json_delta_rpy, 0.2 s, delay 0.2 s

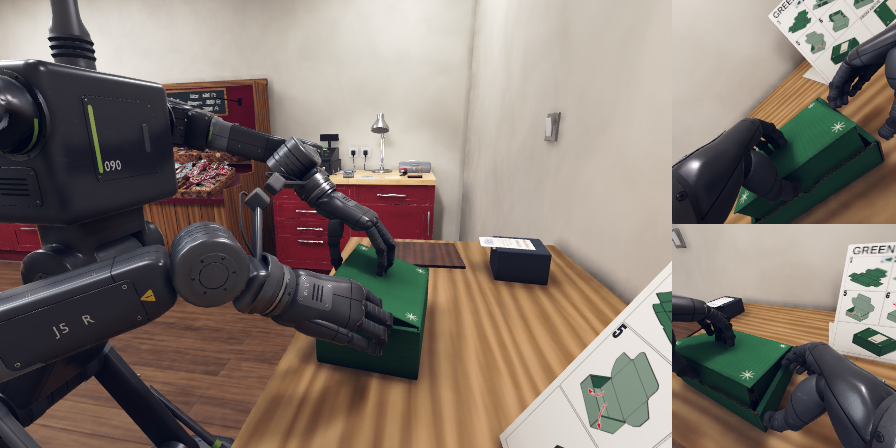R 501 -143 934, 4 63 -78, 100 2 7, 73, tips 15 3 124, 21 90 125, 4 91 125, -12 92 122, -27 93 108. L 505 -8 960, 14 -2 -99, -97 18 -14, 60, tips 15 -10 126, 21 -84 125, 4 -86 125, -13 -82 122, -27 -80 110. Base. Camera 578 -570 1189, -19 95 -25, 98 19 -2

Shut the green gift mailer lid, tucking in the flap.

{"right": {"position": {"x": 0.3, "y": 0.1, "z": -0.8}, "grip": 0.60}, "left": {"position": {"x": -8.0, "y": 1.0, "z": 1.4}, "rotation": {"roll": 1.6, "pitch": 6.7, "yaw": 0.3}, "grip": 0.72, "thumb": {"thumb_x": 0.2, "thumb_y": 6.5, "thumb_z": -1.0}, "index": {"index_x": 0.0, "index_y": -5.2, "index_z": 0.5}, "middle": {"middle_x": 0.0, "middle_y": -5.5, "middle_z": 0.4}, "ring": {"ring_x": 0.0, "ring_y": -3.5, "ring_z": 0.0}, "little": {"little_x": -0.1, "little_y": -4.2, "little_z": 0.0}}}
